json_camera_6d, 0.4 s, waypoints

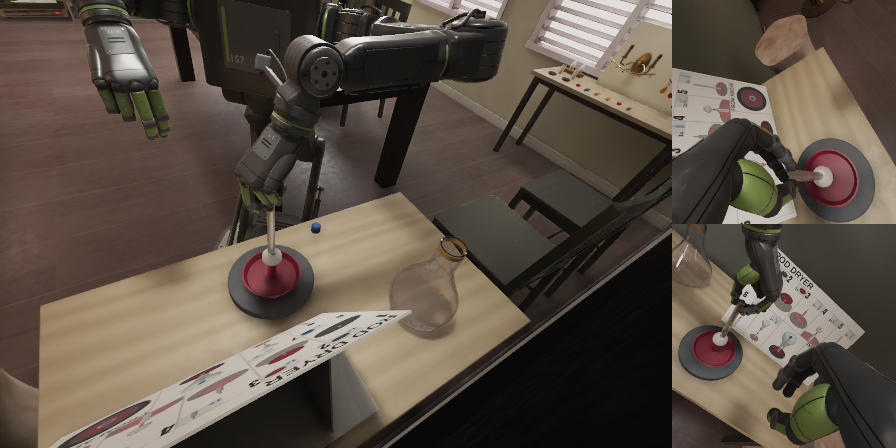R -298 -161 510, -14 69 71, 54 66 -52, 19, tips 15 30 124, 24 64 125, 6 64 125, -10 40 66, -21 39 59. L -112 -42 534, 2 58 81, 74 -56 38, 7, tips 16 -35 123, 24 -57 125, 6 -57 125, -10 -43 56, -22 -42 51. Base. Camera 1379, 13 -69 -71
{"right": {"position": [-0.298, -0.161, 0.510], "rotation": [0.830, -0.309, 0.465, 0.539, 0.659, -0.525], "gripper": 0.019, "thumb": [0.015, 0.030, 0.124], "index": [0.024, 0.064, 0.125], "middle": [0.006, 0.064, 0.125], "ring": [-0.010, 0.040, 0.066], "little": [-0.021, 0.039, 0.059]}, "left": {"position": [-0.112, -0.042, 0.534], "rotation": [-0.672, -0.593, 0.444, 0.741, -0.556, 0.378], "gripper": 0.007, "thumb": [0.016, -0.035, 0.123], "index": [0.024, -0.057, 0.125], "middle": [0.006, -0.057, 0.125], "ring": [-0.010, -0.043, 0.056], "little": [-0.022, -0.042, 0.051]}, "base": [0.000, 0.000, 0.000]}

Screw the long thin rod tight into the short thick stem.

{"right": {"position": [-0.297, -0.161, 0.510], "rotation": [0.830, -0.308, 0.465, 0.539, 0.659, -0.524], "gripper": 0.020, "thumb": [0.015, 0.030, 0.124], "index": [0.024, 0.064, 0.125], "middle": [0.006, 0.063, 0.126], "ring": [-0.010, 0.040, 0.066], "little": [-0.021, 0.039, 0.059]}, "left": {"position": [-0.111, -0.043, 0.533], "rotation": [-0.811, -0.492, 0.316, 0.585, -0.672, 0.454], "gripper": 0.013, "thumb": [0.016, -0.031, 0.124], "index": [0.024, -0.062, 0.125], "middle": [0.006, -0.061, 0.125], "ring": [-0.010, -0.043, 0.055], "little": [-0.021, -0.041, 0.052]}, "base": [0.000, 0.000, 0.000]}
